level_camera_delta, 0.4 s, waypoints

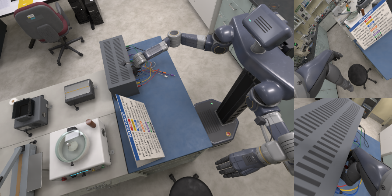R -217 1009 741, -14 96 -25, -26 21 94, 0, tips 16 36 105, 19 57 107, 7 45 62, -10 44 55, -22 42 51. L 252 733 77, 0 100 0, 96 0 27, 96, tips 15 12 123, 21 -106 124, 4 -106 125, -13 -107 122, -28 -104 102. Base. Camera 1994, -11 88 46, 99 12 0

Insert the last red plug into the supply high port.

R504500502500499500500t505516492i504484489m500500500r500500500l500500500 L498501499500500500500 B500500500
